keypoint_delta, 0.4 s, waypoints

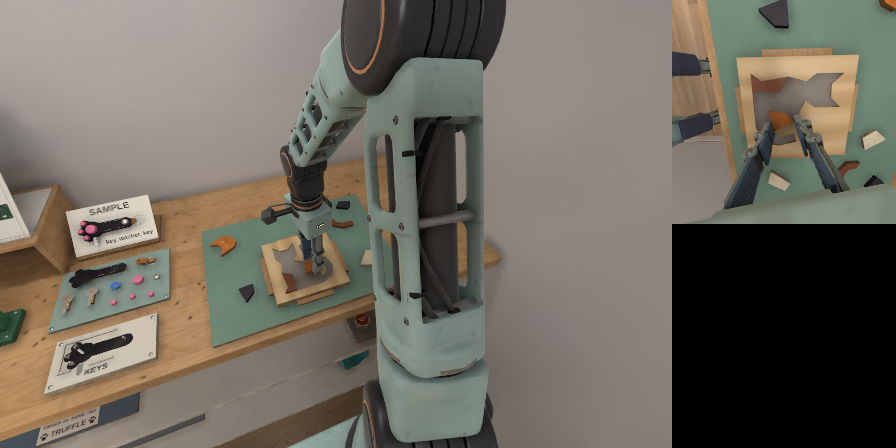R -58 593 478, 0 100 0, -57 0 82, 36. Base. Camera 654, 0 71 71, 100 0 0

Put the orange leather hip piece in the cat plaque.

R501505501498500503503500496 B500500500
